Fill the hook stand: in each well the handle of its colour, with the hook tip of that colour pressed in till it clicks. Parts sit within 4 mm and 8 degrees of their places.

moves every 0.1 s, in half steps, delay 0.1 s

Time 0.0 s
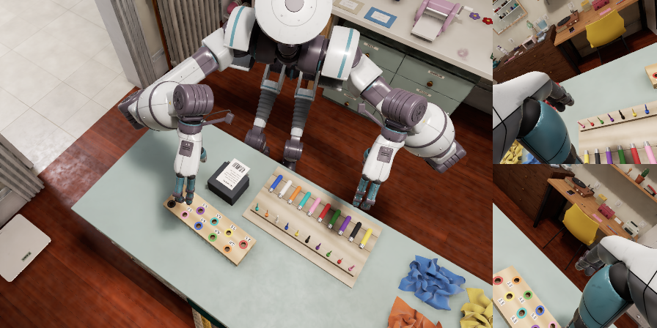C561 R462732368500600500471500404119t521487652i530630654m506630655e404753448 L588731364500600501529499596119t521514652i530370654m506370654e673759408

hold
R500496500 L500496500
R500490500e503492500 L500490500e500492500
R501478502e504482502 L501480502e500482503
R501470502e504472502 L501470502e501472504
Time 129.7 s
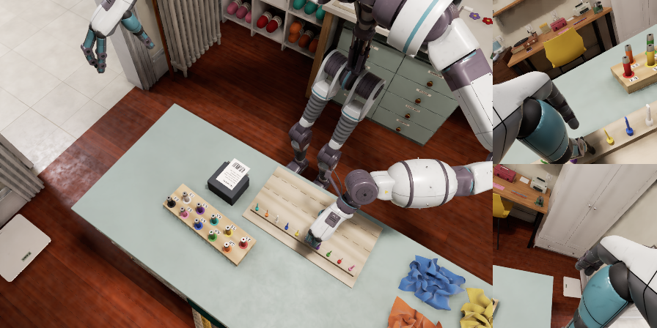C561 R420664426500600500417500444119t521487652i530630654m506630655e443675534 L558787341487599502557506582008t522462654i524422655m509445593e695718372

L502542499
L500522500
L500508500
hold
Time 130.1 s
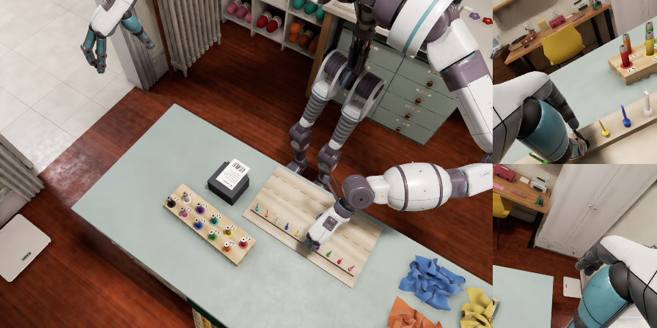C561 R420664426500600500417500444119t521487652i530630654m506630655e443675534 L558793341487599502557506582008t522462654i524422655m509445593e694720373

hold
hold
L500510500
L498520501
L500530503
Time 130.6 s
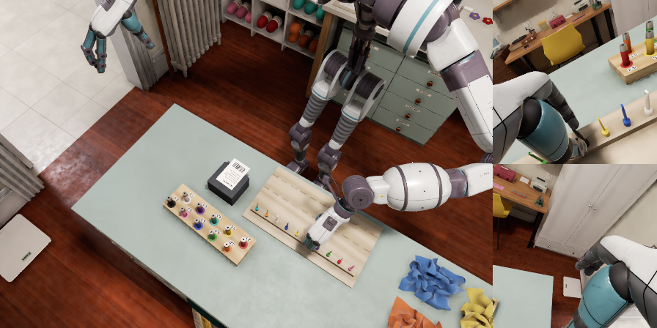C561 R420664426500600500417500444119t521487652i530630654m506630655e443675534 L558795341487599502557506582008t522462654i524422655m509445593e694721374

L500532500
L502530499
L500524500t500497499i500501500
L500514500t500493499i501504500
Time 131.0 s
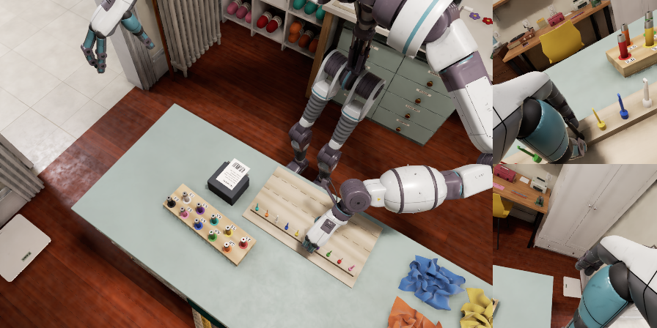C561 R420664426500600500417500444119t521487652i530630654m506630655e443675534 L558802341487599502557506582006t522461653i524423655m509445593e693724375

L500506500t500494500
Li500504500
Lt500499500i500504500
Lt500497499i500503499
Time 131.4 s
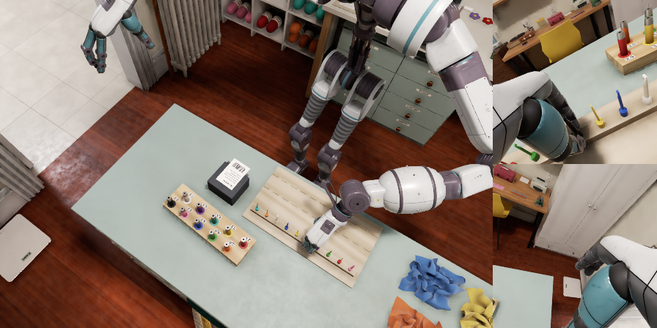C561 R420664426500600500417500444119t521487652i530630654m506630655e443675534 L558802341487599502557506582001t522457654i524426655m509445593e693725375

Lt501490497i502509497m500500497
L500498500t501483494i502515494m500501496
L500486500t502482494i503516494
L497468500t502482494i503517494m500500496
